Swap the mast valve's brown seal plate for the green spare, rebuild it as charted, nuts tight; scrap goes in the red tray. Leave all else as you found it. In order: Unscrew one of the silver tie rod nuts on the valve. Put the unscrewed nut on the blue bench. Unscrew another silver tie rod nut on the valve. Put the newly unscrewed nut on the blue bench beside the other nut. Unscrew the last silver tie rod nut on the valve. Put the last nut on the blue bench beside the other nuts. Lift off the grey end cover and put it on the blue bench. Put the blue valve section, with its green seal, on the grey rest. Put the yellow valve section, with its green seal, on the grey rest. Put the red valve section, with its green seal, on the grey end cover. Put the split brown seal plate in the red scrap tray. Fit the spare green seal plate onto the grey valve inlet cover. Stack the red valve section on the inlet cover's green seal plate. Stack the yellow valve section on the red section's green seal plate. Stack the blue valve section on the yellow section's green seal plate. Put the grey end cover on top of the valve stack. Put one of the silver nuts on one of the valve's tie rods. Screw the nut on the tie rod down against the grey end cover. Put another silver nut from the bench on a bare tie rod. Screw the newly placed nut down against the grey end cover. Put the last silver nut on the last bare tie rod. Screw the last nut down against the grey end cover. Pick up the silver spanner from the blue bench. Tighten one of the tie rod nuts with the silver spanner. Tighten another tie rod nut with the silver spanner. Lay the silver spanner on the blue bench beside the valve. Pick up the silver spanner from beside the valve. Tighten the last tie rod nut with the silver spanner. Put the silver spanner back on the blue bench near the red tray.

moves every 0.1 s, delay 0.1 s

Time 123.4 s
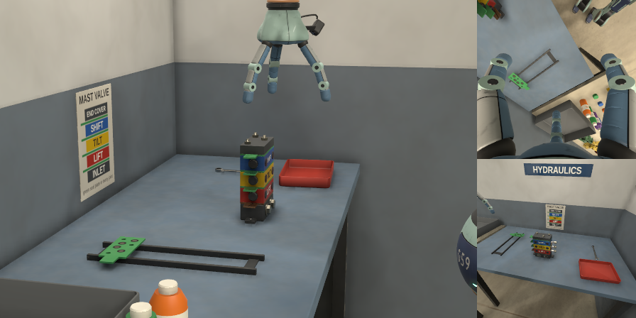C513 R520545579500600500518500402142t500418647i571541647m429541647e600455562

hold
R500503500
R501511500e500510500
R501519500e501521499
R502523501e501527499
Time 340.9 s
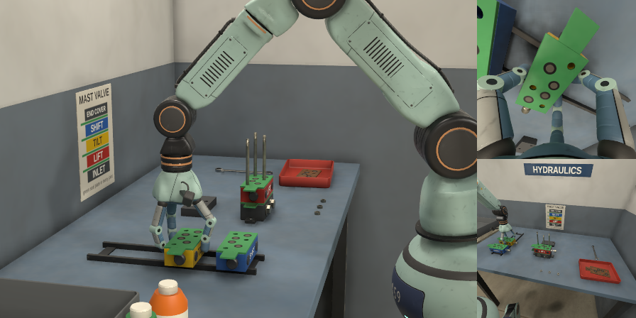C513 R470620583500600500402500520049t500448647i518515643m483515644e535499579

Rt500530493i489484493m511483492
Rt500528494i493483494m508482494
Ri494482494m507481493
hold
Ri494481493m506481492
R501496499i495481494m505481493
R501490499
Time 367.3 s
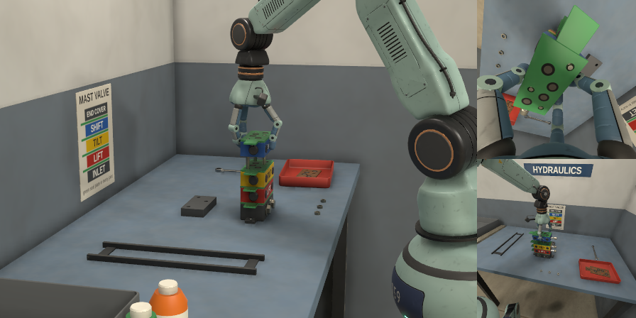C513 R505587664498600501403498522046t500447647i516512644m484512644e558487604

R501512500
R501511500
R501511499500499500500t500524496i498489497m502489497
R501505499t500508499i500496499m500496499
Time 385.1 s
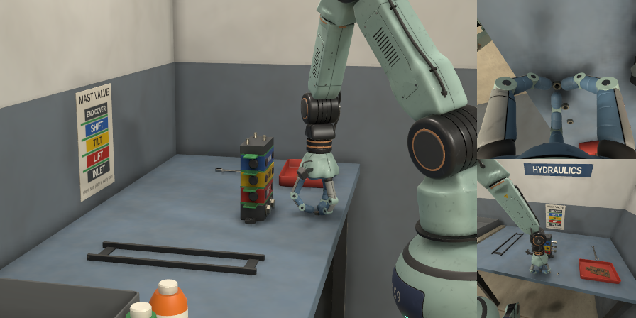C513 R546628662500600500449500586019t500482633i515508632m485508632e559492618

hold
hold
Rt500506500i496498500m504498500
hold
Rt500505500i496498500m504498500
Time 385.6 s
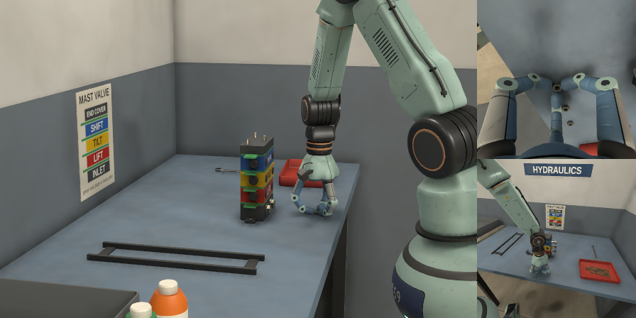C513 R546628662500600500449500586012t500487633i513507633m488507633e559492618

Rt500505500i496498500m504497500
Rt500502498i497498498m503498498
Rt500507494i490494492m510494492
Rt500509492i487492488m513492488
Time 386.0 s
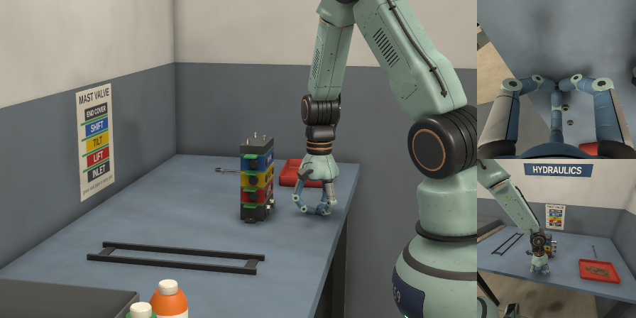C513 R546628662500600500449500586008t500489632i511506632m490506632e559492618

Rt500508494i489494491m511494491
Ri488494491m512494491
Ri488493490m512493490
Rt500509494i487493490m513493490
Rt500509493i486492489m514493489
hold
R500497500t500510493i485492488m515492488
R499491500500499500500t500511492i484491487m516491487
R499483500500492500500
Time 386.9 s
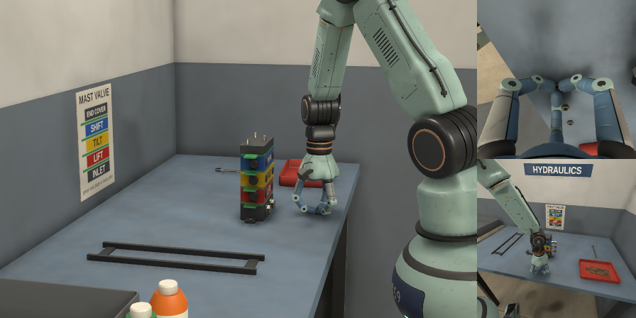C513 R546627662500600500449500586008t500489632i511506632m490506632e560491617

R499476499500482500500t500512491i483490485m517491485
R497467499500470500500
R496456500500459500500i482490484m518490484
R496448500500451500500
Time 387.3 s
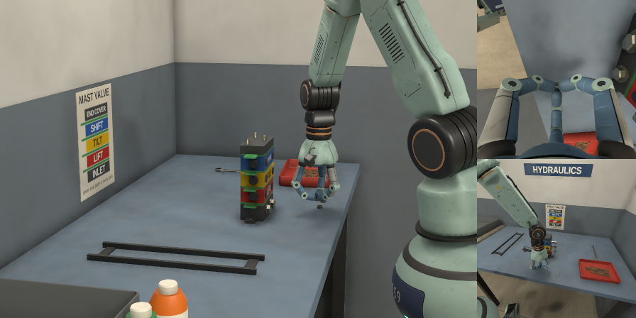C513 R545615662500600500422500563008t500489632i511506632m490506632e565485607

R496445499499447500500
R495442499499444499500
R494443499500444499500
R489449499500443500500
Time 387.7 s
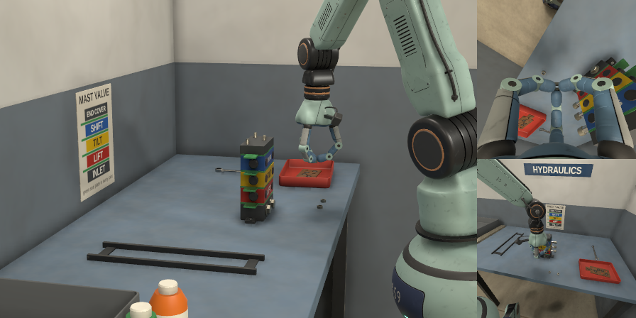C513 R543590661500600500401500487008t500489632i511506632m490506632e573479593

R481460497499444500500
R471474495499445499500
R461485493500443500500
R455495492500444500500
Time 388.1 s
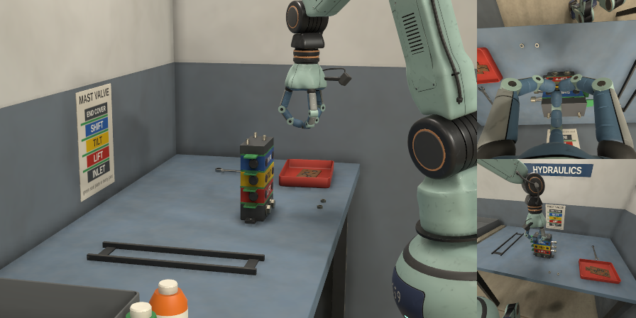C513 R533574659500600500445500416008t500489632i511506632m490506632e573478590

R451500491499444500500
R452503491499448500500
R459503492500456501500
R468502494500465501500
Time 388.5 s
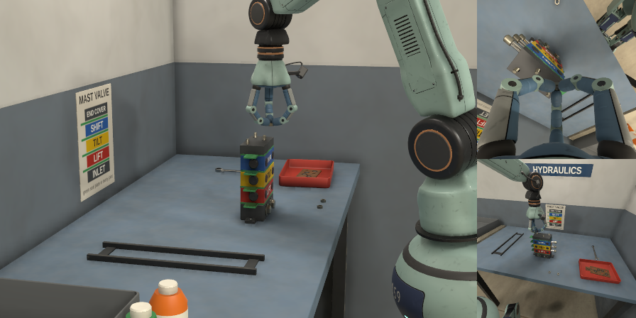C513 R513574655501600500523500403008t500489632i511506632m490506632e565482595

R479501496499477501500
R488501498499486501500
R495500499
hold
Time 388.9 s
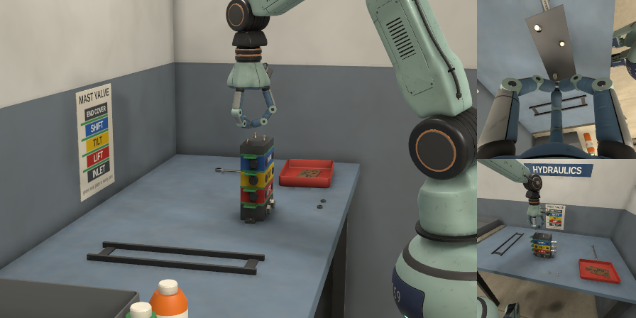C513 R504574653501600499553499415008t500489632i511506632m490506632e562483596

hold
hold
R500508500
R500515501
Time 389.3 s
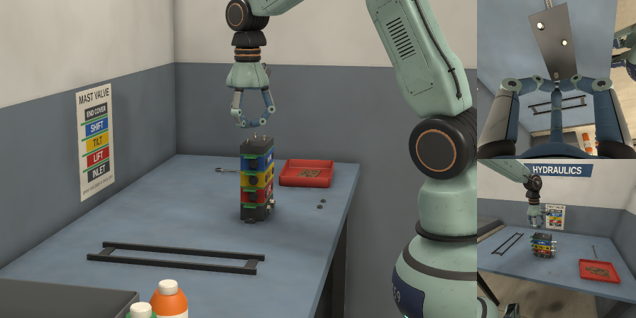C513 R504576653500600499552499415008t500489632i511506632m490506632e562483596

R500516501
R501513500
R500511500
R500509500
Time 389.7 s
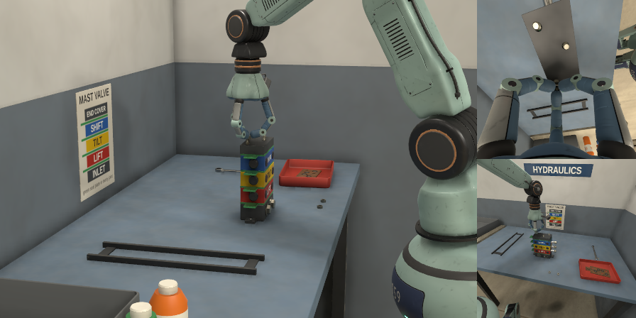C513 R504582653500600499552499415008t500489632i511506632m490506632e560484598

R500506500
hold
hold
R501502499500523500500
R501502499500546500500
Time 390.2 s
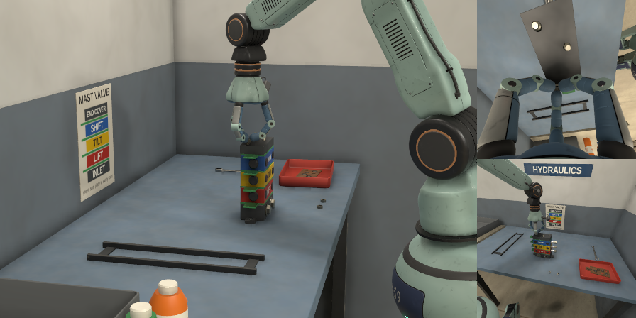C513 R504583653500600500548500412008t500489632i511506632m490506632e560484598

R501502499500554500500
R501502499500556500500
R501502499500556500500
R500502499499556500500
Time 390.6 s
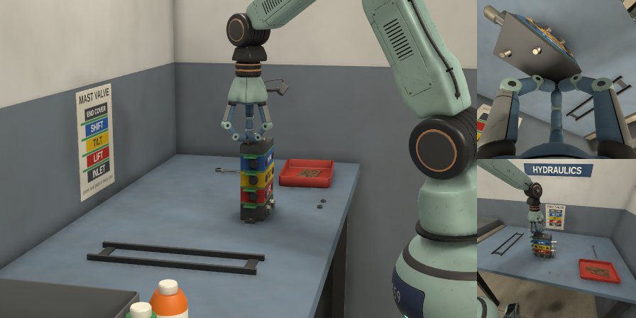C513 R504583653499600500470500405008t500489632i511506632m490506632e561484597

R500502499499556500500
R500502499500555500500
R500502499500556500500
R500502499499556500500m519491483
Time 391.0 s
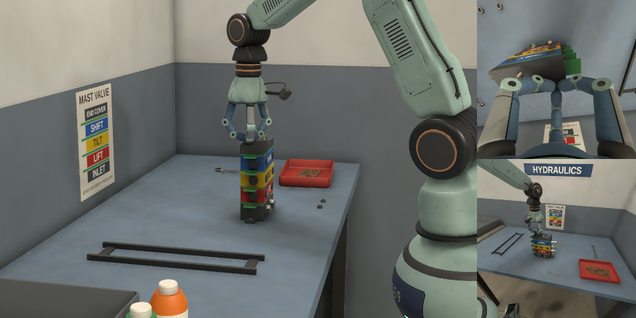C513 R504583653499600500409500459008t500489632i511506632m490506632e561484597

R500501499499555500500
R500501499500556500500
R500501499500555500500
R500501499500555500500
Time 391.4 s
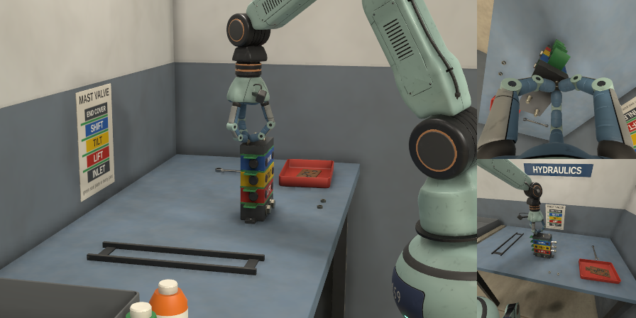C513 R505583653500600500409500540008t500489632i511506632m490506632e561484597

R500501500500555500500
R500501500500555500500
R500501500500556500500
R500501500500555500500
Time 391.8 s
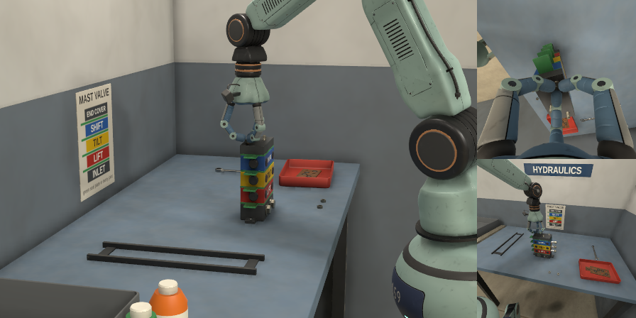C513 R505583653500600500469500595008t500489632i511506632m490506632e560484597

R500501500500555500500
R500501500500556501500
R500501500500556501500
R500501500500554500500
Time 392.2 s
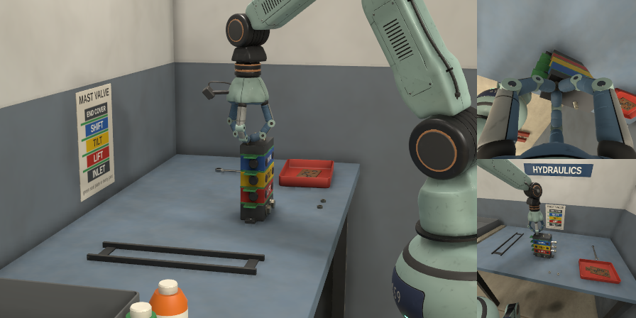C513 R504583653499600500550500586008t500489632i511506632m490506632e561484597

R500500500500554500500
R501500500500556500500
R501500500500555500500
R501500500500555500500
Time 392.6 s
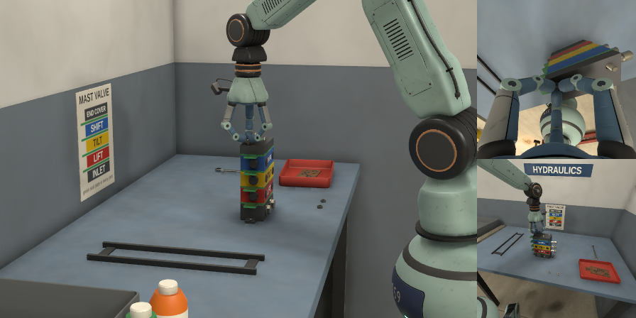C513 R504583653500600500598500521008t500489632i511506632m490506632e560484597

R501500500500554500500
R501500500500551500500t500509494i486492489m515493488
R501500500500532500500t500503498i495497497m506497496
Rt500499500i501500500m499500500
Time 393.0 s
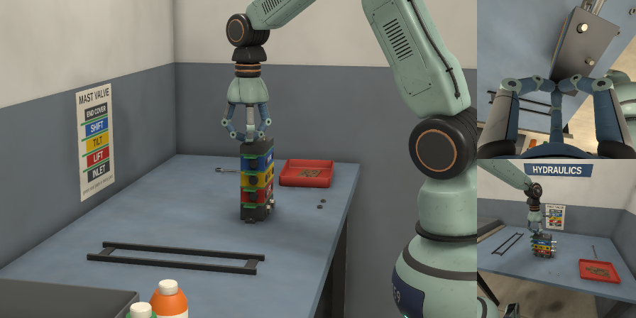C513 R504583653500600500585500447008t500489632i511506632m490506632e560484597

Rt500497500i503502500m497502500
Rt500495500i504503500m496503500
R500500500
hold
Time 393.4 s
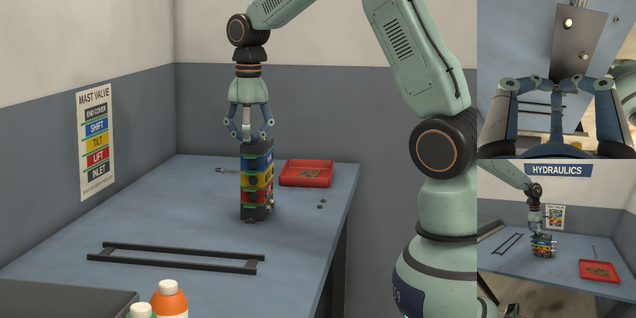C513 R505583653500600500583500444015t500485632i514508632m487508632e561484597

Rt500499500m499501500
Rt500499500
R500499500m499500500
R500499500500496500500
R500499500500476500500
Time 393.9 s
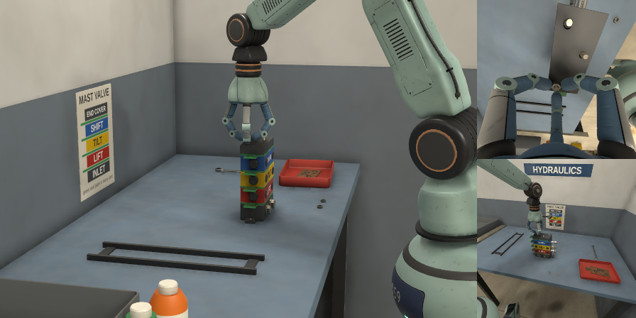C513 R504583653500600500584500446018t500483632i515508632m485508632e561484597

R500498500500455500500
R500499500500446500500
R500500500500444500500
R500500500500443499500
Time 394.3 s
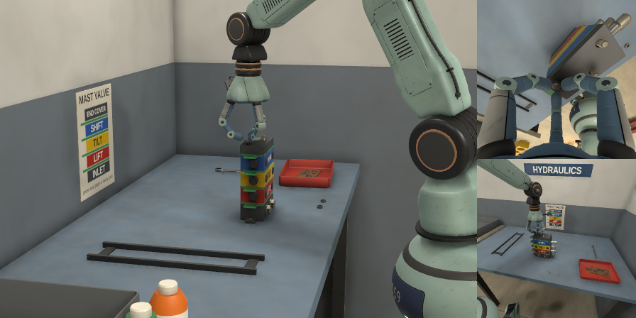C513 R504582653500600500598500520018t500483632i515508632m485508632e561484597

R500500500500443500500
R500500500500443500500
R500500500500443500500
R500500500500442500500
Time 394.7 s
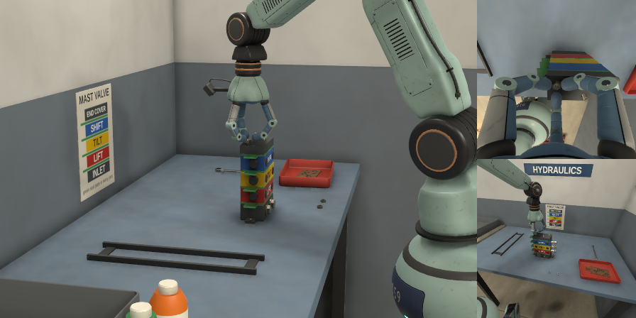C513 R504582653500600500547500588018t500483632i515508632m485508632e561484597

R500500500500443500500
R500500500500442500500
R500500500500444499500
R500500500500443499500
